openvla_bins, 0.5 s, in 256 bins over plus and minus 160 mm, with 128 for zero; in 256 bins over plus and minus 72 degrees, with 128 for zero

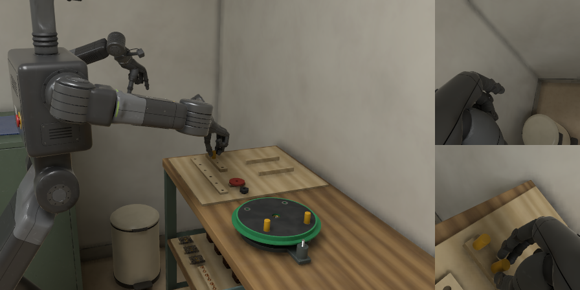R -12 27 1710, -3 94 35, 74 -21 63, 17, tips 15 31 125, 24 62 125, 7 63 125, -10 40 66, -22 39 59. L -323 -225 1867, -3 94 35, -49 29 -82, 72, tips 15 12 123, 16 -106 124, 6 -44 74, -10 -40 66, -21 -39 59. Base. Camera 668, 3 -94 -35

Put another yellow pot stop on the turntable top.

128 130 129 128 128 128 25 128 128 128 128 127 128 128 122 128 128 128 128 128 128 128 128 128 128 128 128 128 192 128 128 128 128 128 128 128 128 128 128 128 128 128 128 128 128 128 128
